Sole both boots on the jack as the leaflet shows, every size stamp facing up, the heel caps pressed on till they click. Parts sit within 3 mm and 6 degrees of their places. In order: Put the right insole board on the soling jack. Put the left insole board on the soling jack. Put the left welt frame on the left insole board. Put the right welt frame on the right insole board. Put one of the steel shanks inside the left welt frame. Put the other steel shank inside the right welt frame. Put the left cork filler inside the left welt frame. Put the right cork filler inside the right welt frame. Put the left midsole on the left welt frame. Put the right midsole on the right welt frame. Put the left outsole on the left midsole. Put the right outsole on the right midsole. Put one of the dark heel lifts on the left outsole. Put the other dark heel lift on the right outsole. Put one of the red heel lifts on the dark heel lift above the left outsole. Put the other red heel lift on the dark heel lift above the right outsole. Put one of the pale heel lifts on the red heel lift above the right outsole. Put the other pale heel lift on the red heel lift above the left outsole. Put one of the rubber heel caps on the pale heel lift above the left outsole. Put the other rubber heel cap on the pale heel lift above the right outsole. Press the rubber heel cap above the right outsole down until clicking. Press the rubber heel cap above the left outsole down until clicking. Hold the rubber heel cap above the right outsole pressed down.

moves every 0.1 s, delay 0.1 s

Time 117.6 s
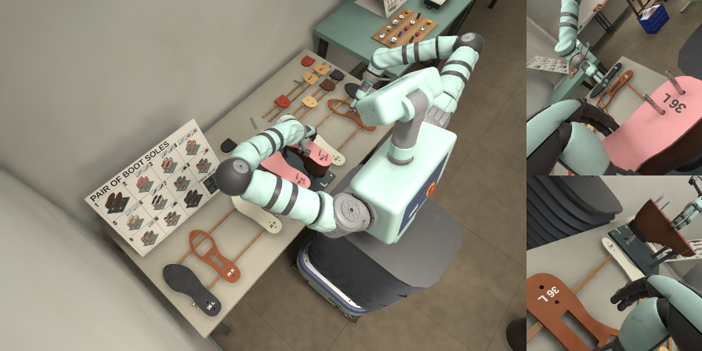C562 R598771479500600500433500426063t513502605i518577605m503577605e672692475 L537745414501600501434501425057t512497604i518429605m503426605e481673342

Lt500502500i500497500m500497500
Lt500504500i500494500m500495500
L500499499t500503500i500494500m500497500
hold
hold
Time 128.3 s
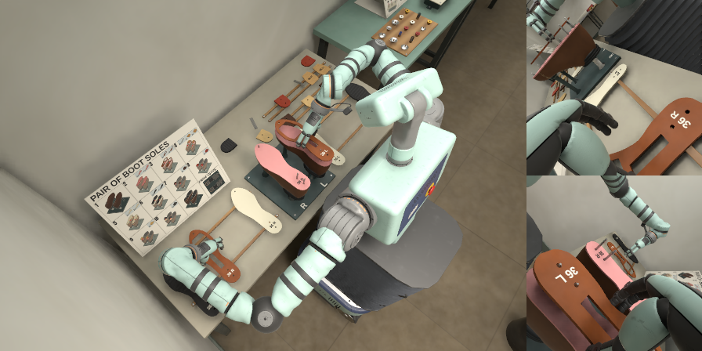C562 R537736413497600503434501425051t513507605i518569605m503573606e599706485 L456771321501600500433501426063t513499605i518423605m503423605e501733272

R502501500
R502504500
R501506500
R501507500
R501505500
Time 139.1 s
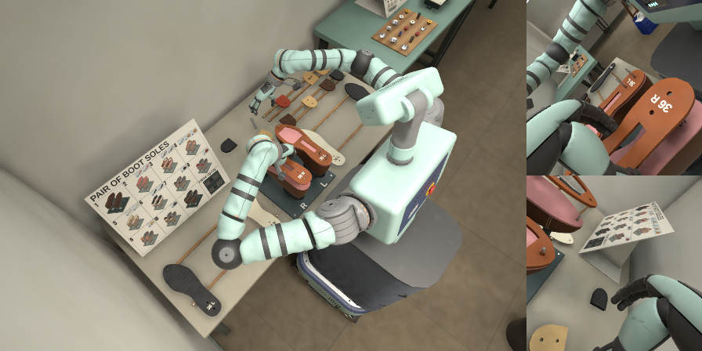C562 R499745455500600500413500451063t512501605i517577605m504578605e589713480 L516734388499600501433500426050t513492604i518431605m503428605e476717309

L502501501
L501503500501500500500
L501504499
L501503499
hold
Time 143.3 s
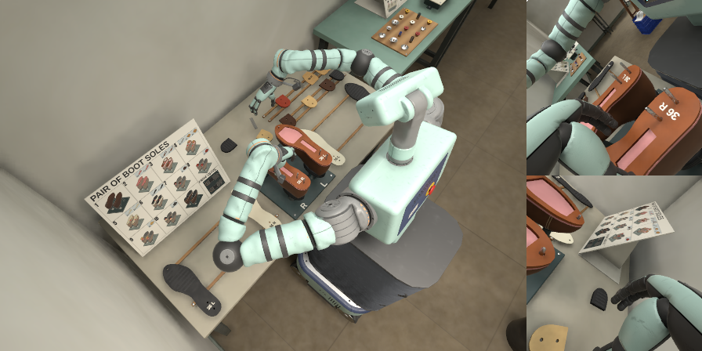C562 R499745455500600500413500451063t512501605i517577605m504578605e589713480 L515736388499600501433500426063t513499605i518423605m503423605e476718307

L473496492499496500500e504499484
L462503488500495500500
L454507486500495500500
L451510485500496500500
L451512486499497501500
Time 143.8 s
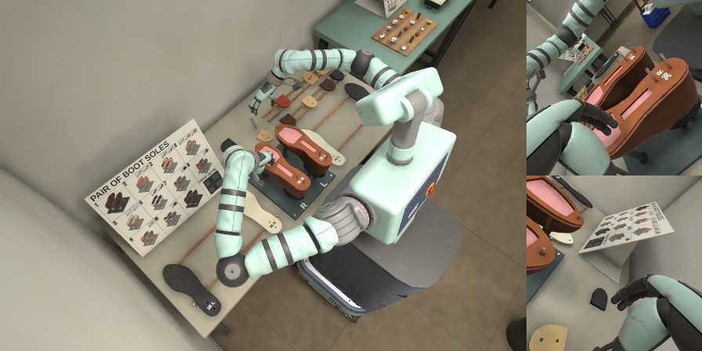C562 R499745455500600500413500451063t512501605i517577605m504578605e589713480 L493739381500600501439501421063t513499605i518423605m503423605e481718295

L451512486499499501500
L451513486499502501500
L452515487499504501500
L453515487499504501500e496512512
L455513488500504501500
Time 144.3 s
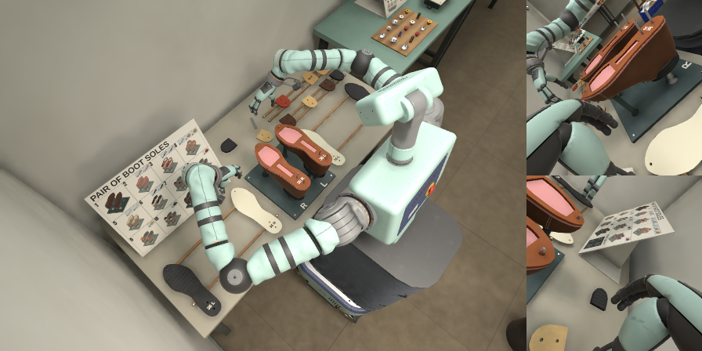C562 R499745455500600500413500451063t512501605i517577605m504578605e589713480 L466747373501600500436501423063t513499605i518423605m503423605e481721295

L460512489500505501500
L471509492
L483506495499502502500
L493503498
hold
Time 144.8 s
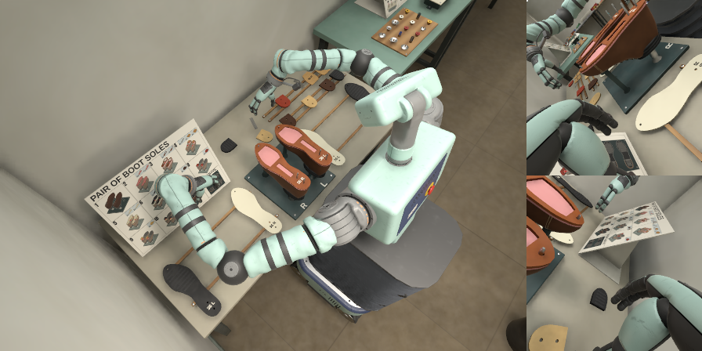C562 R499745455500600500413500451063t512501605i517577605m504578605e589713480 L451752369500600500432500426063t513499605i518423605m503423605e479723300

L501498500
hold
R501499500 L502499500
R501505500e497512499 L501505501e498503502
R501515501499500500500e495525502 L501515501500500499500e496509501
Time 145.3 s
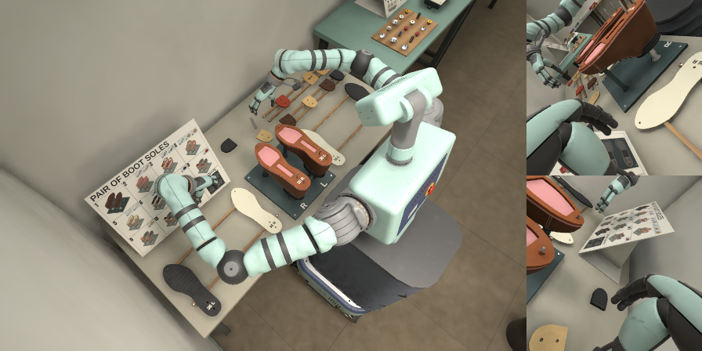C562 R499745455500600500413500451063t512501605i517577605m504578605e589713480 L451753369500600500432500426063t513499605i518423605m503423605e479723300

R501524501e495531506 L501523501499500499500e495515500
R500527501e495532507 L500525501e495518498
R501522501500500500500e495528508 L501521500e495518498
R502516500e495525509 L502517499e496517497
R503511498e495522509 L503512498e495514498
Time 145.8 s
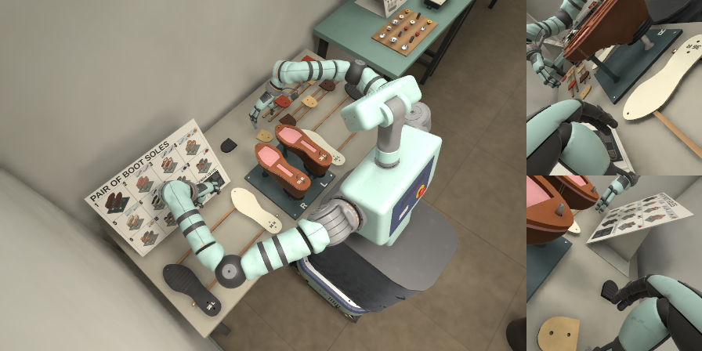C562 R499760455501600499413500451063t512501605i517577605m504578605e587731485 L451767370500600499432499426063t513499605i518423605m503423605e477732298

R503505498e495516509 L503505498501500501500e496510498
R502497499501500501500 L502498499
hold
L502496499
hold
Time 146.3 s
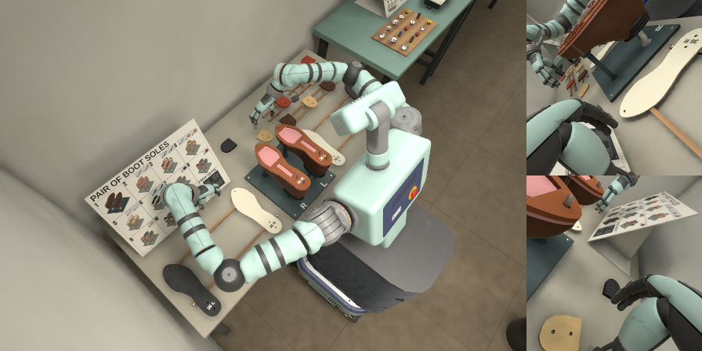C562 R499761455500600500413500451063t512501605i517577605m504578605e587734487 L451768369499600500432500426063t513499605i518423605m503423605e477734297

R501501500
Rm500499500
Rt500498500i499503500m500491498
Rt500494500i498507500m500476489
Rt500490499i496510499m501463471
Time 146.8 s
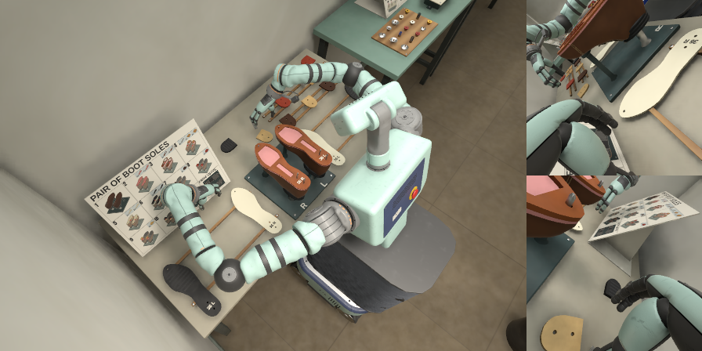C562 R499761455500600500413500451062t512499605i516581605m503567602e587734487 L451768370500600500432500426063t513499605i518423605m503423605e476734297

Rt500491499i496508499m501471465
Ri498505499m502484470
Rt500497499
Rm500499493
hold
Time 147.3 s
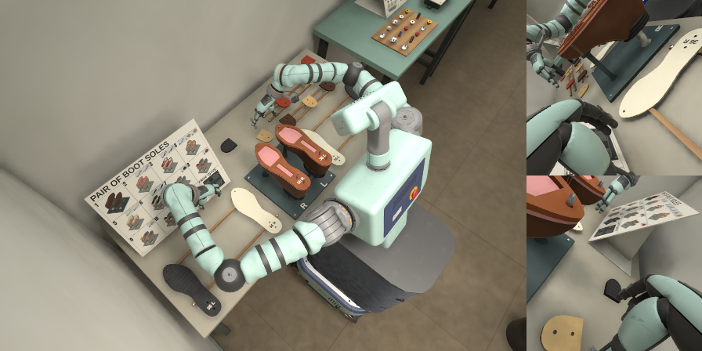C562 R499761455500600500413500451061t512490603i513589604m505536564e587734487 L451768370500600500432500426063t513499605i518423605m503423605e476734297

R501500501t500508501i499496501m500500499
R498504505t501512498i500491500
R493511511500501500500t501514492i500488495
R487518518500503500500t500513487i500487488
R484523523500504500500t500510489i500489488
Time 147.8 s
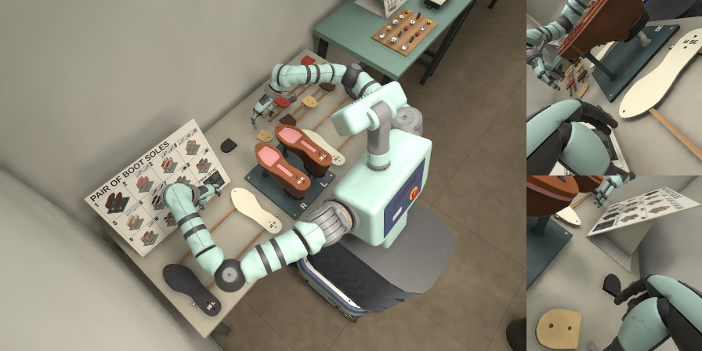C562 R495766460500600500412500453037t513505597i513574600m505537563e585737486 L451768370500600500432500426063t513499605i518423605m503423605e476734297

R483526524500505500500t500511493i500490492
R485523521500505501500t501510497i501490497
R490517515501504501500t501511499i501491499
R495510509501503501500t500503500i500499499
R499504503t500501500i501498499m500500499
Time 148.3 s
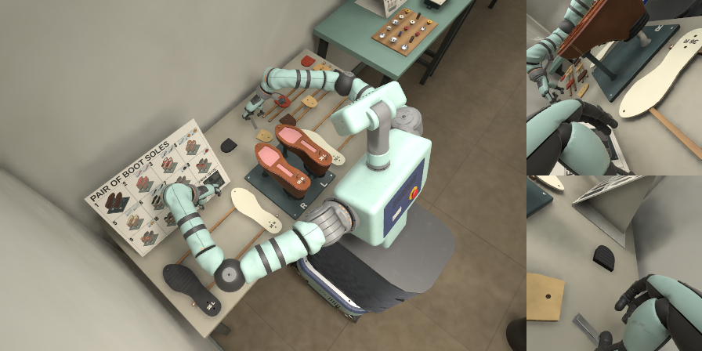C562 R488778469500600500408500460016t514520590i514561591m505537563e581743482 L451768370500600500432500426063t513499605i518423605m503423605e476734297

Rt500497500i501496500m500500499
Rt501500500m499500500
Rt500503500m500500501
Rt500504500
Rt500501499i500498499
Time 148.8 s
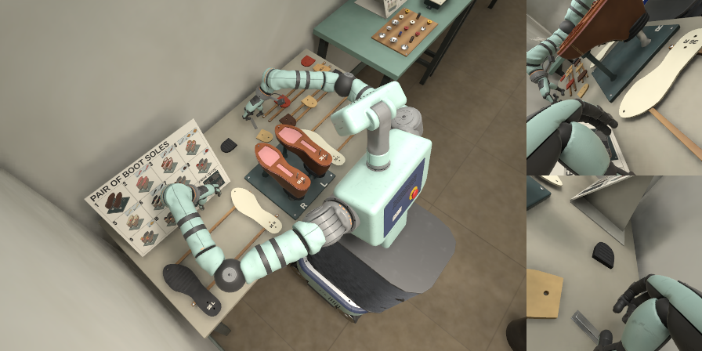C562 R488778470500600500408500460014t514521591i515557591m505537563e581743482 L451768370500600500432500426063t513499605i518423605m503423605e476734297

R502499500t500504498i500495498m500500498
R502504500t500501500i499500500m500500499
R501511500t500501500i500499500
R501516499t500500501i499502501m500500501
R502517499i500501501
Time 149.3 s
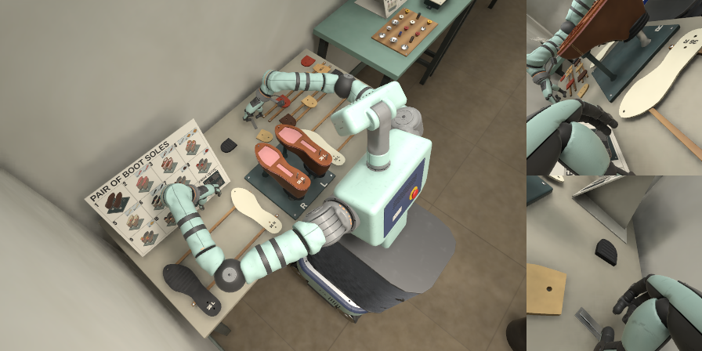C562 R488783470500600500408500460010t514523590i515555591m505537562e581746482 L451768370500600500432500426063t513499605i518423605m503423605e476734297

R502513500
R502509500
hold
R501500499
Rt500502500i500498500
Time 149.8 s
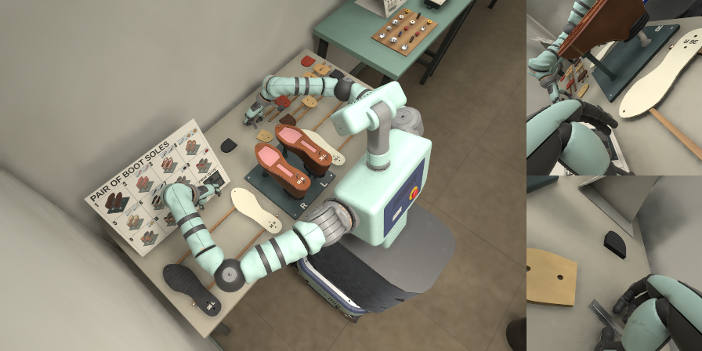C562 R488788469500600500408500460011t514523590i515556592m505537562e581748481 L451768370500600500432500426063t513499605i518423605m503423605e476734297

Rt500505500i500495500
hold
Ri501495500
Ri501495500
Ri501495500
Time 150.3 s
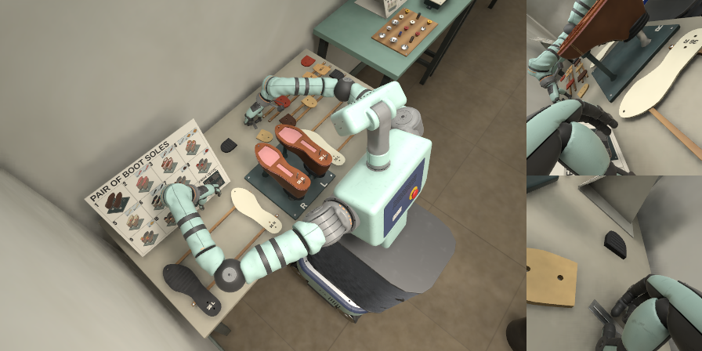C562 R488788469500600500408500460003t514528591i515550592m505537562e581748481 L451768370500600500432500426063t513499605i518423605m503423605e476734297

Rt500501500i500495500
Rt500503500i500495500
R502498500t500504500i500497500
Rt501501498i501498498
Rt501503497i501496497m500500497
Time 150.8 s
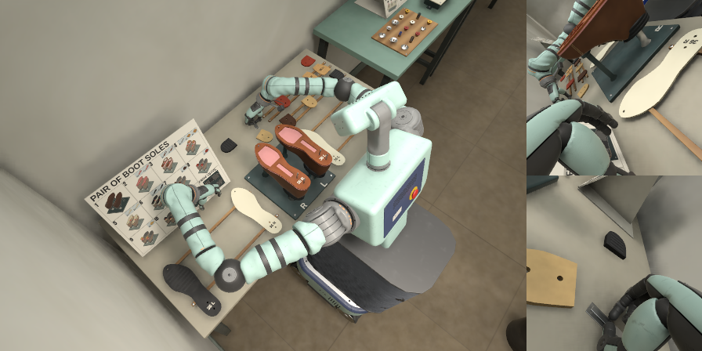C562 R488788469500600500408500460000t514529591i516545592m505536562e581748481 L451768370500600500432500426063t513499605i518423605m503423605e476734297

Rt501504498i501495498
R501498500
Rm500500497 L502498499
hold
Rm500500497
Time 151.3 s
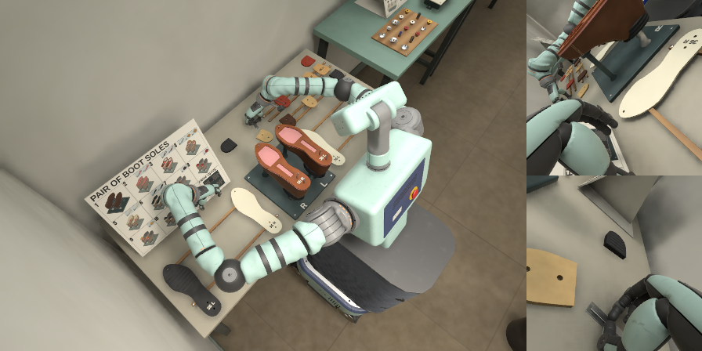C562 R488788469500600500408500460000t515529590i516544592m505537557e581748481 L451768369500600500432500426063t513499605i518423605m503423605e477734297

Rm500500497
R502497500
R502496500
R501494500
R501489499
R502484499
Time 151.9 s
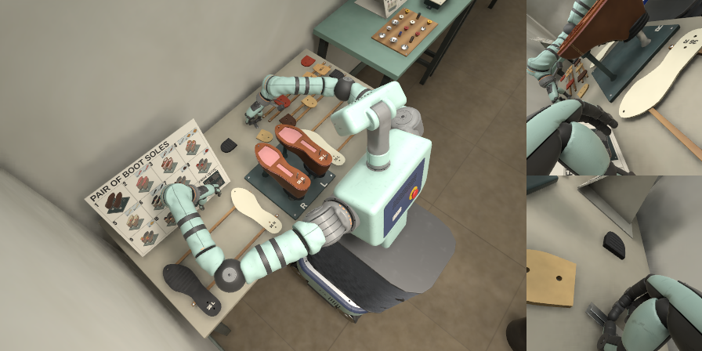C562 R488787470500600500408500460000t515530591i516544592m505537555e581748481 L451768370500600500432500426063t513499605i518423605m503423605e476734297

R507476495500498500500
R514468490500496500500
R520463485500495500500
R525462481499493500500
R528462479499492500500
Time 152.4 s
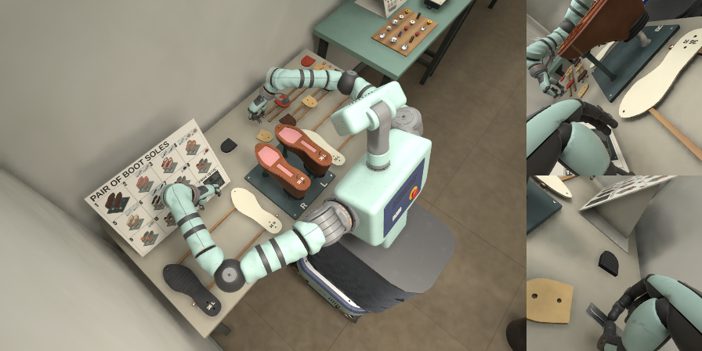C562 R494771464500600500411500454000t515530591i516544592m505537555e586740486 L451768369500600500432500426063t513499605i518423605m503423605e477734297

R529462479500491499500
R529463479500491499500
R529463478499492499500
R529464477499492499500
R529465475499492500500
